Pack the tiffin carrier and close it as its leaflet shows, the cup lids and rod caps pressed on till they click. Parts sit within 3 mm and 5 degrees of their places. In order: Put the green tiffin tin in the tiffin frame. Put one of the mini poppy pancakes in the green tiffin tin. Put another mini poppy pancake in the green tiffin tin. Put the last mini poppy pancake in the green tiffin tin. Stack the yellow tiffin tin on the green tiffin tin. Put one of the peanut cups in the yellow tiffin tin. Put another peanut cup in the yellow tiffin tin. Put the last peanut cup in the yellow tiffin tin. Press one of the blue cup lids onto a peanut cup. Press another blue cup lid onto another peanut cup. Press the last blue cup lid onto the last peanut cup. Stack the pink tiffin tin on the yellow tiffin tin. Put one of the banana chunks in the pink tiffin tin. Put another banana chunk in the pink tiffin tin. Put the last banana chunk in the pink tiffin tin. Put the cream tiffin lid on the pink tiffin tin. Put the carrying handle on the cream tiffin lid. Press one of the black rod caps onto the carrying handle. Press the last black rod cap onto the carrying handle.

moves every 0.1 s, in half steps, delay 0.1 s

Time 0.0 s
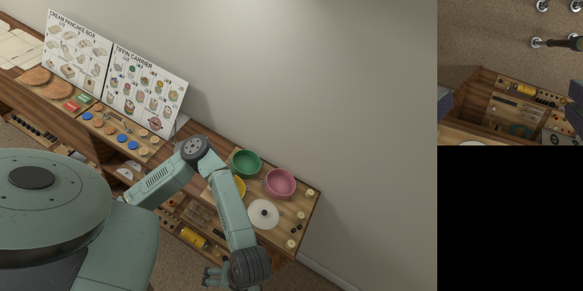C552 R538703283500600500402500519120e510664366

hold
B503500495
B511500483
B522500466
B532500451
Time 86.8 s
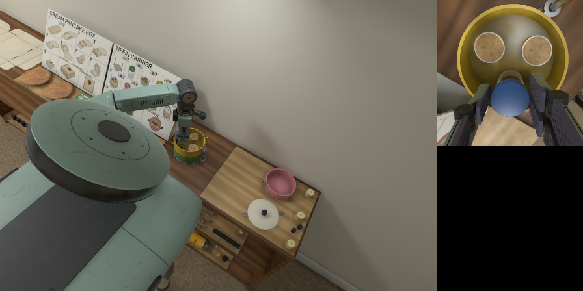C552 R495725433500600500504500400045e412672397

R502532500
R500524498
R500518500
R500516500
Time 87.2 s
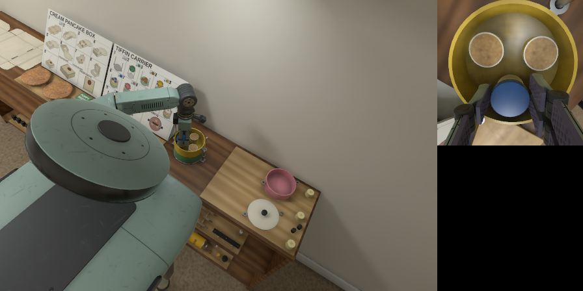C552 R495731433500600500504500400045e412674398

R500518500
R500516500
R500518500
R500520500
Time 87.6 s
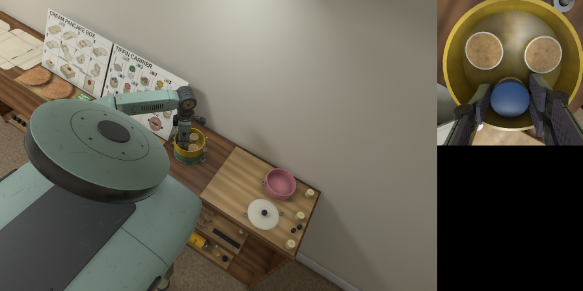C552 R495733433500600500504500400045e412675398

hold
R500516500
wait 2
R500508500
R500502500
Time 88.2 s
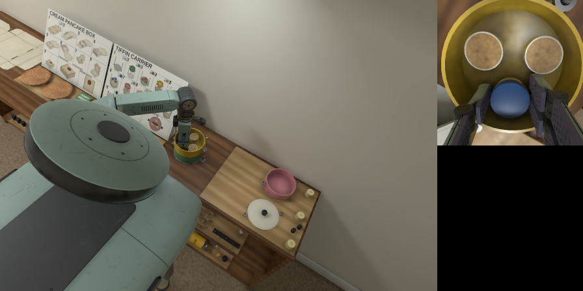C552 R495733433500600500504500400045e412675398

R500500500
R500500500500500500510
R500500500500500500505
hold
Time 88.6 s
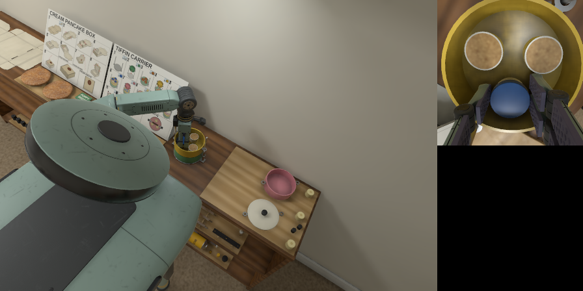C552 R495733433500600500504500400045e412675398

hold
R500496500
R502478500
R504456500
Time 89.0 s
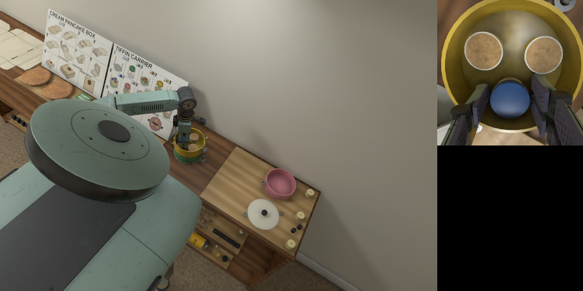C552 R495733433500600500504500400050e412675398

R504428498
R502408500
R496396502500498500500
R484398502500494500508e506488499
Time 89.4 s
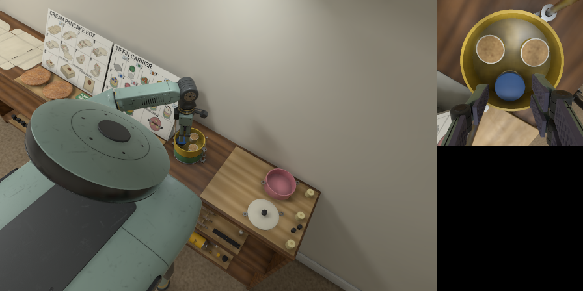C552 R496720433500600500504500400050e414670397

R453422507500484502500e485506486
R422456512498474502500
R402492516498466500500
R396516515500464500500
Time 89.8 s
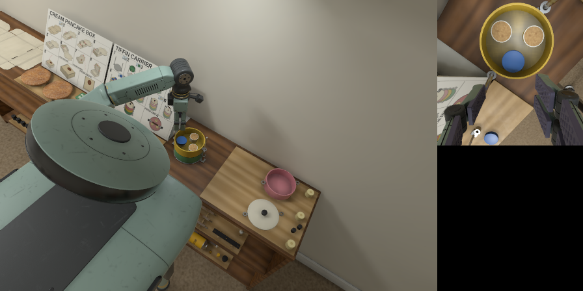C552 R487704434500600500514500401058e411668393

R394532515500464502500
R398536515500464502500
R398540515500464500500
R400542516500466500500
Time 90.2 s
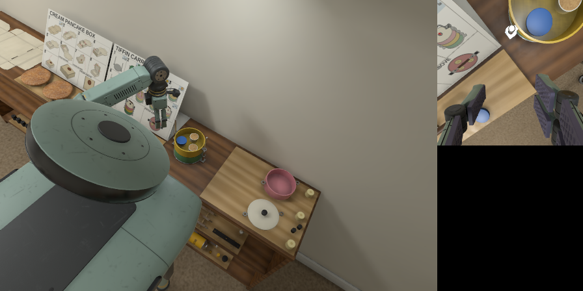C552 R466708437500600500539500408058e400674380

R406548514500468502500e474506443
R408556515500468502500e480492440
R412560513500470502500e481504450
R416564511500470500500
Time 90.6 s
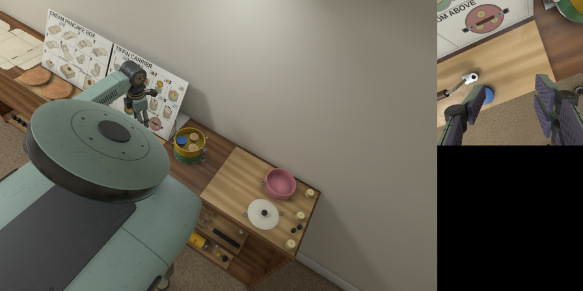C552 R446719440500600500560499420058e394676368

R427568510502474500500
R435566509502478502500
R453550507500484502500
R469532505500488500500
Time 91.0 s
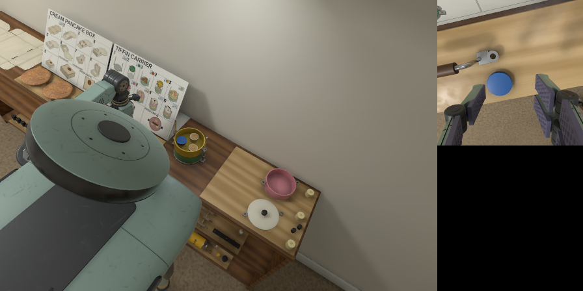C552 R430732442500600500574500433058e390683362

R484518502
hold
hold
hold
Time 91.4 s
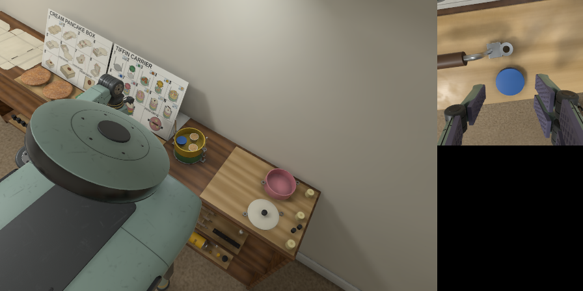C552 R426737443501600500578499437058e390685361

hold
R500520500
R500542500
R500554500
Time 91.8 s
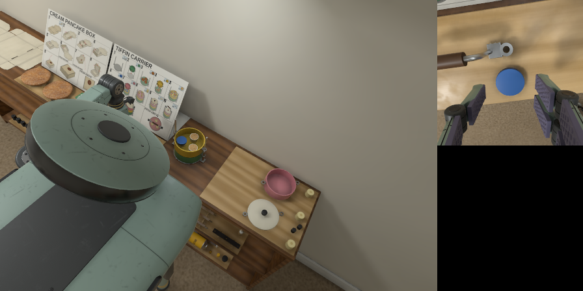C552 R426738443500600500578500437058e389685361

R500552500
R500542500
R500528500
R500516500
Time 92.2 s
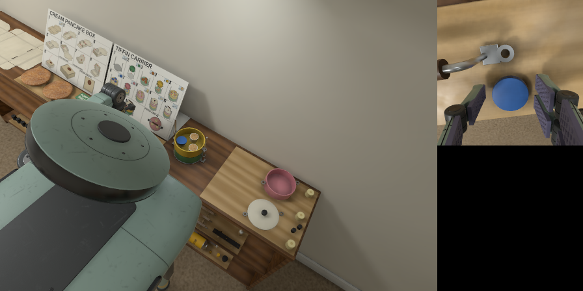C552 R426748443500600500578500437058e389690361

hold
hold
R500498500500500500479
hold
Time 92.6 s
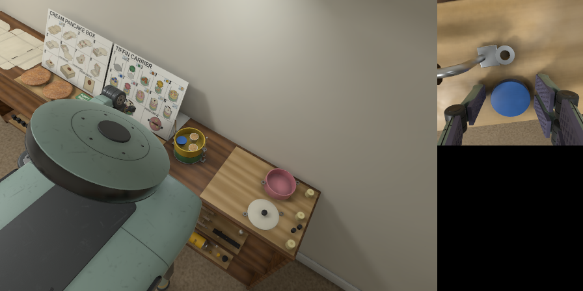C552 R426751443500600500578500437058e388691361

R500500500
hold
hold
hold
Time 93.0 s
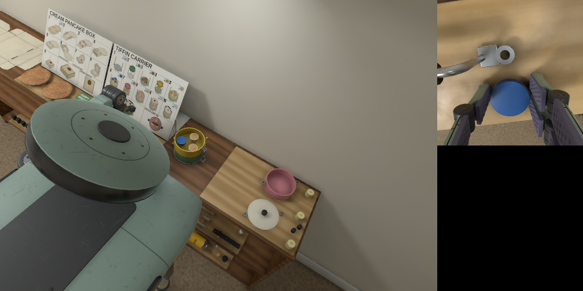C552 R426750443500600500578500437045e388691361

hold
hold
hold
R500500500500500500490
hold
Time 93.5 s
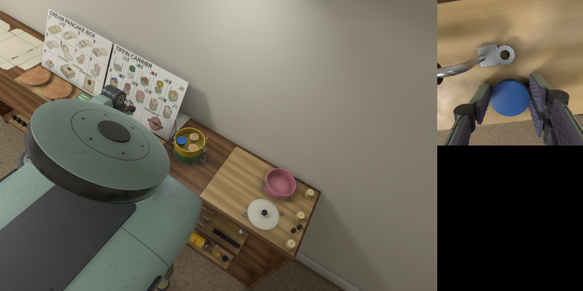C552 R426750443500600500578500437045e388691361

hold
hold
hold
R502470498500498500500
R507440493500496500500
